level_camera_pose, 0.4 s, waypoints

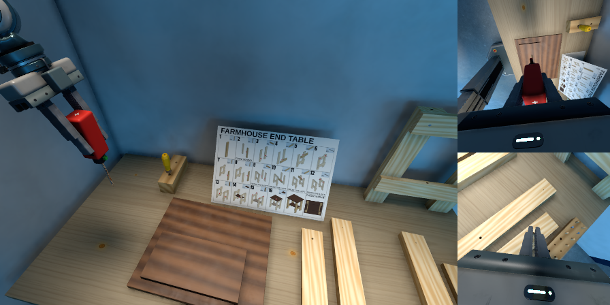R 753 711 235, -22 87 44, 89 0 46, 6. L -305 308 399, 31 95 -6, 19 0 98, 42. Base. Head 11 40. Camera 818, 0 65 76, 100 0 0
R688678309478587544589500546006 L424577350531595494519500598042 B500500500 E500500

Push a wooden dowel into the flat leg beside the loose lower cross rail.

R668680297455586523546500589000 L424577350531595494519500598032 E500501
